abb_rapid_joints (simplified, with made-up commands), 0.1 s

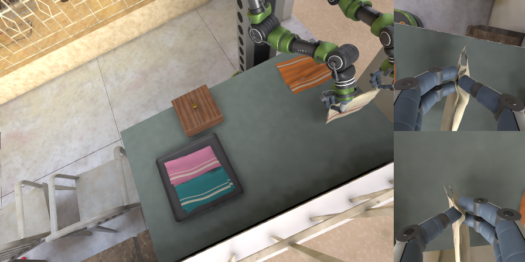R joints -17 15 93 -14 -71 -159, 603 -87 157, 0 0 -100, -100 7 0, 0, tips 0 -5 141, 12 7 144, -12 7 145. L joints -13 15 93 -12 -70 -163, 613 119 157, 0 0 -100, 100 7 0, 0, tips 0 7 141, 12 -10 144, -12 -10 145. Torso joints 720. Base. Camera 864 -617 1081, -43 -1 -90, 40 89 -20
T_ROB_R: MoveAbsJ [-17.2,15.0,93.3,-14.4,-70.8,-158.7], v10, fine, tool0;
T_ROB_R: g_MoveTo 0.0;
T_ROB_R: Set_thumb [0.0,-5.2,141.2];
T_ROB_R: Set_index [11.5,7.5,144.3];
T_ROB_R: Set_middle [-11.5,7.2,144.6];
T_ROB_L: MoveAbsJ [-13.0,15.3,93.0,-11.5,-70.0,-162.7], v10, fine, tool0;
T_ROB_L: g_MoveTo 0.0;
T_ROB_L: Set_thumb [0.0,6.7,141.3];
T_ROB_L: Set_index [11.5,-10.1,144.1];
T_ROB_L: Set_middle [-11.5,-10.1,144.6];
Set_torso [719.9];
Set_base [0.0,0.0,0.0];

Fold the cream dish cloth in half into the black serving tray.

T_ROB_R: MoveAbsJ [-17.2,15.7,95.3,-14.2,-73.5,-159.4], v100, fine, tool0;
T_ROB_R: Set_thumb [0.0,5.3,135.7];
T_ROB_R: Set_index [11.5,-2.5,139.9];
T_ROB_R: Set_middle [-11.5,-4.1,139.3];
T_ROB_L: MoveAbsJ [-13.0,16.0,95.0,-11.4,-72.7,-163.3], v100, fine, tool0;
T_ROB_L: Set_thumb [0.0,-5.3,135.3];
T_ROB_L: Set_index [11.5,-0.9,140.3];
T_ROB_L: Set_middle [-11.5,1.4,140.1];
Set_base [0.3,0.0,0.0];
